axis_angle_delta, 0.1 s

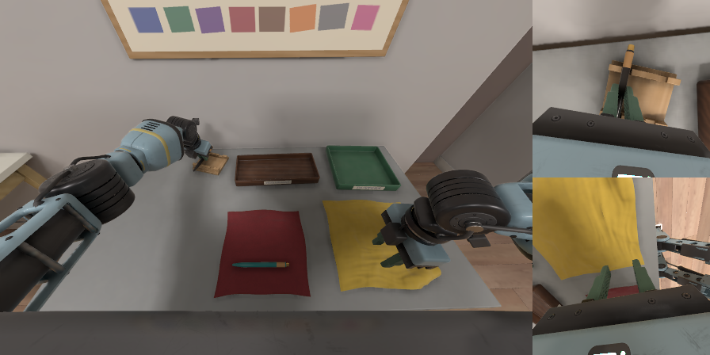R 324 -272 126, -1 6 -100, -100 1 1, 40. L 754 269 34, 39 0 -92, -27 -96 -11, 12. Base. Head 0 49. Camera 183 0 550, 66 0 -75, 0 -100 0

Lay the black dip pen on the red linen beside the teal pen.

right position: 0.0 0.0 0.0
left position: -0.6 -0.4 1.9; rotation: 0.01 -0.03 -1.00 1.3; gripper: 0.8
head: 0.0 -0.1
